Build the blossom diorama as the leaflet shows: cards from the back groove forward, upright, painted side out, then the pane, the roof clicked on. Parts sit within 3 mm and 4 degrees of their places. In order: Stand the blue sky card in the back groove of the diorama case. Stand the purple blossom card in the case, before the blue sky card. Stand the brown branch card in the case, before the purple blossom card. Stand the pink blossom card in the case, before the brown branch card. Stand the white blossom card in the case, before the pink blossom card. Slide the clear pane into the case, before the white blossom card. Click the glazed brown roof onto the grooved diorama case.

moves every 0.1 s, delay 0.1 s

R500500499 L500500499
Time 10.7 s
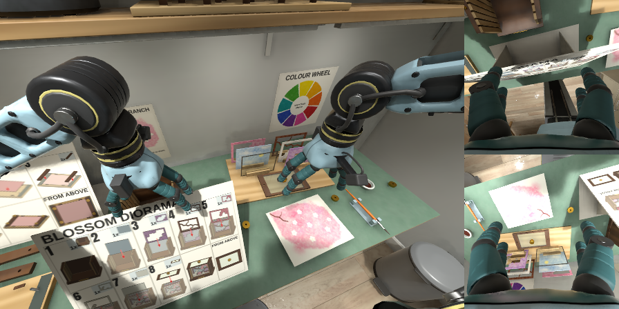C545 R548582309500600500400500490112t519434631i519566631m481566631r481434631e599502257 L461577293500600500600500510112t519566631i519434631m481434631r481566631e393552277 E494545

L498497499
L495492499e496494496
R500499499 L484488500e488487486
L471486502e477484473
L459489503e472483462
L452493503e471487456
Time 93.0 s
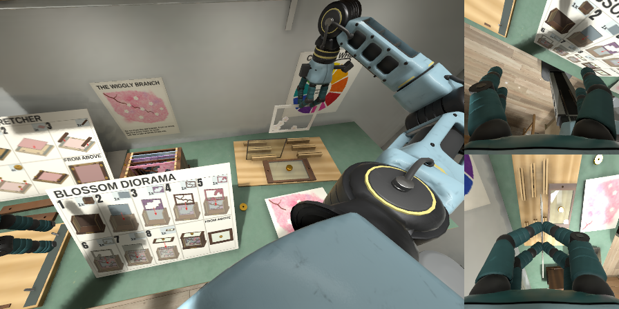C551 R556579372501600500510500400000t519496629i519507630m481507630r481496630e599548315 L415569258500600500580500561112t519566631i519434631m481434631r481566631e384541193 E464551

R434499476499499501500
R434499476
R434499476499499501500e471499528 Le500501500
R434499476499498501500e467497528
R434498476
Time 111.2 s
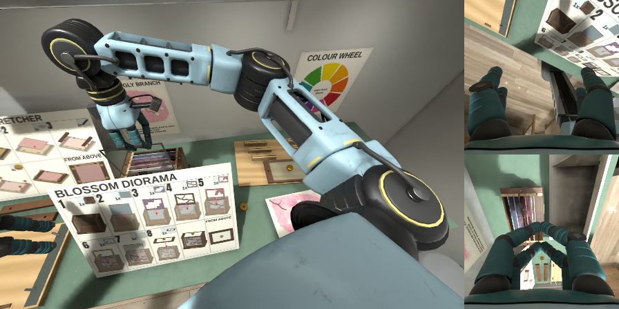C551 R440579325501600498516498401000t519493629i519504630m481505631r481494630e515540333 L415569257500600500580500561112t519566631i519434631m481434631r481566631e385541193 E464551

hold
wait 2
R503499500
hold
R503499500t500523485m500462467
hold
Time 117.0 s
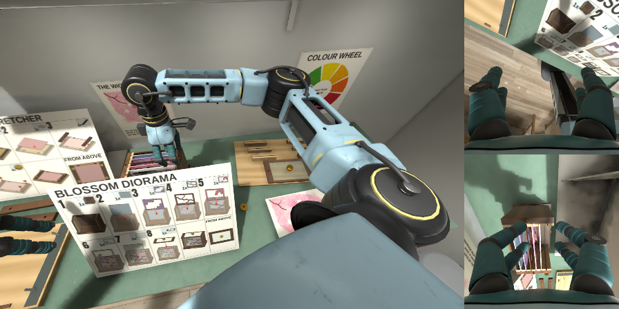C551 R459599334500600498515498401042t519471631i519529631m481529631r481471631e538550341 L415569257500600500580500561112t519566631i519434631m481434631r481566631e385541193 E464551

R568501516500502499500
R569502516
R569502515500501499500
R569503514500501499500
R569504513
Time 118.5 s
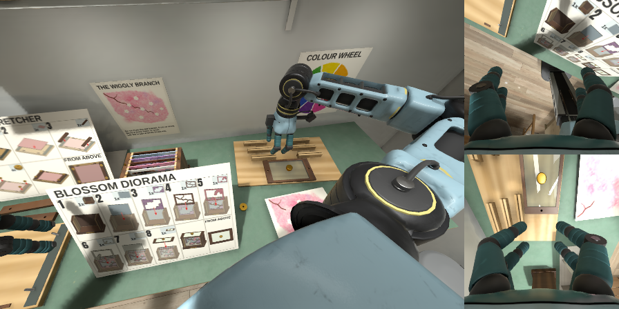C551 R543605350499600500510500400042t519471631i519529631m481529631r481471631e607550304 L415569258500600500580500561112t519566631i519434631m481434631r481566631e384541194 E464551

R551529502
R541535501
R531539501501501499500
R520541500
R513540500
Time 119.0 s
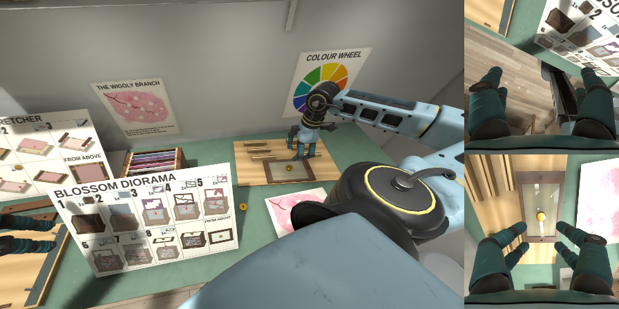C551 R562619352499600500509500400042t519471631i519529631m481529631r481471631e610549295 L415569258500600500580500560112t519566631i519434631m481434631r481566631e384541194 E464551

R507533499
R504524498
R501513498
hold
hold
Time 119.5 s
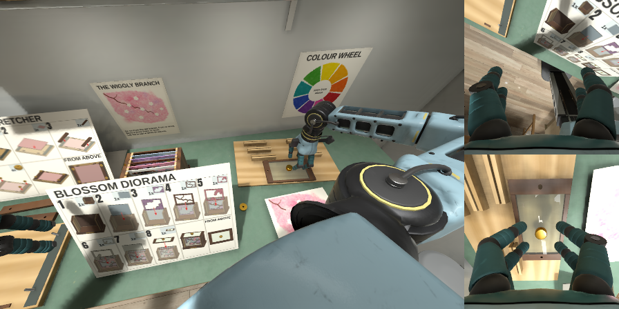C551 R564631352500600500508500400042t519471631i519529631m481529631r481471631e610549297 L415569258500600500580500561112t519566631i519434631m481434631r481566631e384541194 E464551

hold
hold
hold
R499499499
R498499499
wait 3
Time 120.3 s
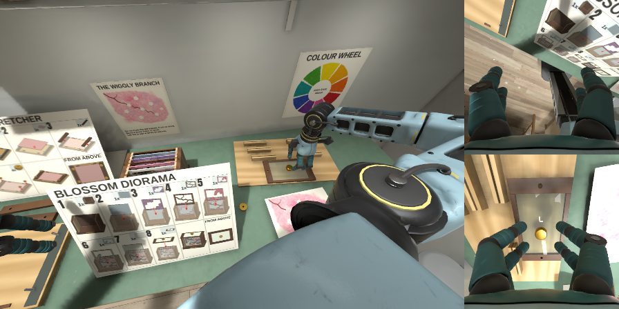C551 R564631352500600500508500400042t519471631i519529631m481529631r481471631e610549297 L415569258500600500580500561112t519566631i519434631m481434631r481566631e384541194 E464551

R500504499
R501509499
R501517500
R501522500e497506509
R501522500
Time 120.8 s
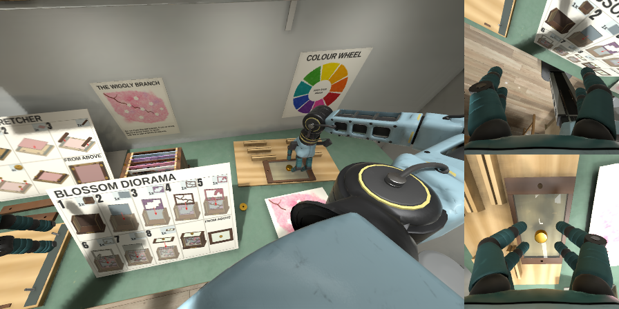C551 R564635352500600500508500400042t519471631i519529631m481529631r481471631e609549298 L415569258500600500580500560112t519566631i519434631m481434631r481566631e384541194 E464551

R501517499
R500510499
R500504498500499500500
hold
hold
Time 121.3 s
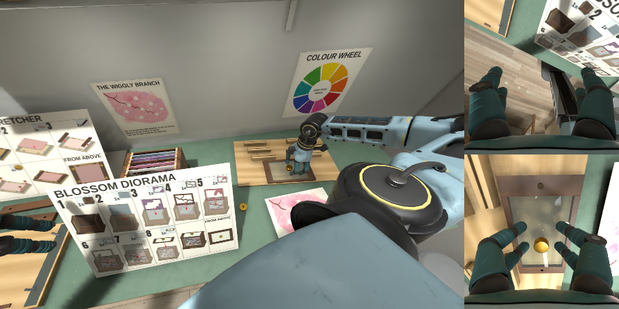C551 R564641352500600500509500400042t519471631i519529631m481529631r481471631e608550300 L415569258500600500580500561112t519566631i519434631m481434631r481566631e384541194 E464551

hold
Rm500492500r500508500
Rm500489500r500511500
Rm500483496r500517496
Rm500484495r500516495
Rm500484494r500516494
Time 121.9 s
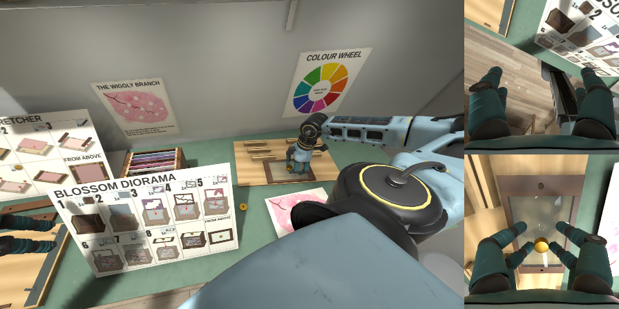C551 R564641352500600500509500400042t519471631i519529631m481518630r481482630e608550300 L415569258500600500580500561112t519566631i519434631m481434631r481566631e384541194 E464551

Rm500484494r500516494
R500499499
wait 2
R500494499
R500488499
R500478499
R500472498
R500472499
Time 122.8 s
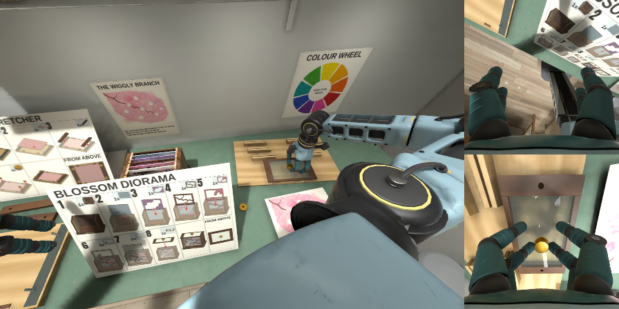C551 R564636352500600500509500400042t519471631i519529631m481518630r481482630e609549298 L415569258500600500580500561112t519566631i519434631m481434631r481566631e384541193 E464551

R500477499
R500486499
hold
hold
hold
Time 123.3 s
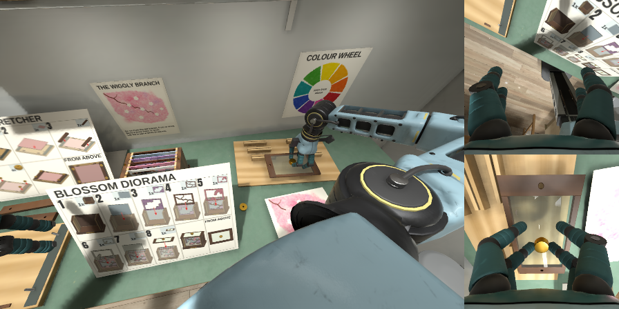C551 R564629352500600500509500400042t519471631i519529631m481518630r481482630e610549296 L415569258500600500580500560112t519566631i519434631m481434631r481566631e384541194 E464551

R500493499
R499485499
R499473499
R497462498e502502493
R491450498e502502494
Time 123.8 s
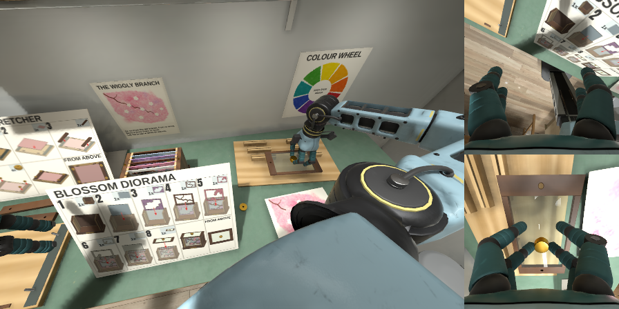C551 R564622352500600500509500400042t519471631i519529631m481518630r481482630e611549294 L415569258500600500580500561112t519566631i519434631m481434631r481566631e384541193 E464551

R483444497e499505503
R468446496
R455455496
R443469495499499500500
R436482494
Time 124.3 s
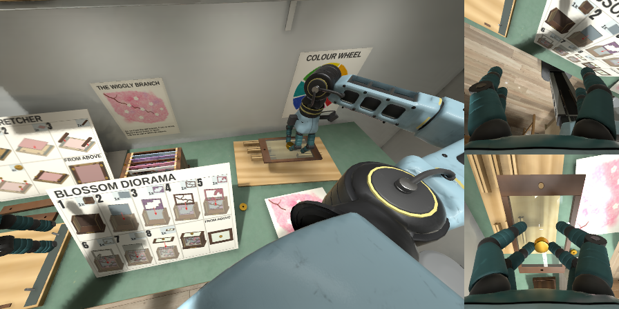C551 R550605351500600500507500400042t519471631i519529631m481518630r481482630e607552300 L413571261500600500581500559112t519566631i519434631m481434631r481566631e380544198 E464551

R432491493500498501500
R430495492
R430498492500499501500
R430499492500499501500
R430500493
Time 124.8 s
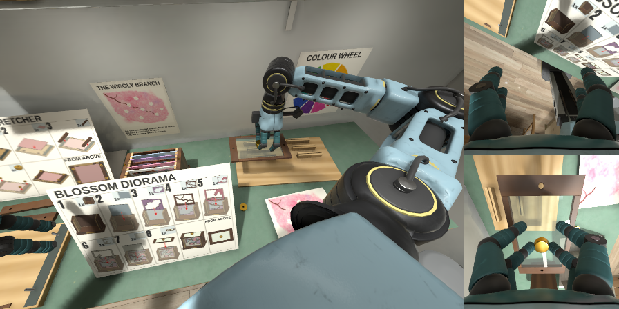C551 R521600348500600500511500401042t519471631i519529631m481517630r481482630e593551322 L415569258500600500580500561112t519566631i519434631m481434631r481566631e384541193 E464551

R429499493500498501500
R429499493e440501538
R430499492e436499533
R430499492500499501500
R430499492501499501500
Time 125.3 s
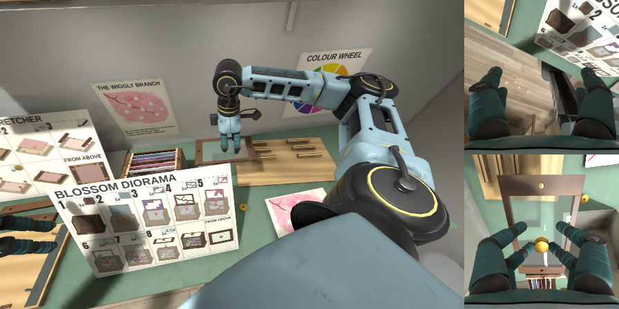C551 R495601346501600499513499401042t519471631i519529631m481517630r481482630e573552335 L415569257500600500580500561112t519566631i519434631m481434631r481566631e384541193 E464551

R430499493501498501500
R430499492
R430499492
R431499491501499501500
R434499490
